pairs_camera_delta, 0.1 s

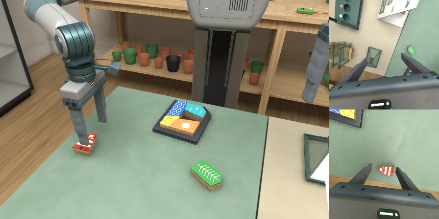R -196 54 777, 1 81 59, -31 56 -77, 89. L 332 -31 516, 1 81 59, -100 6 -7, 128. Camera 564, 0 -81 -59

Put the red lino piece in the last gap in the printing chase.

R: position x=-26 y=+9 z=-2 rotation rx=-0.3 ry=-0.3 rz=+0.4 | L: position x=+0 y=+0 z=+0
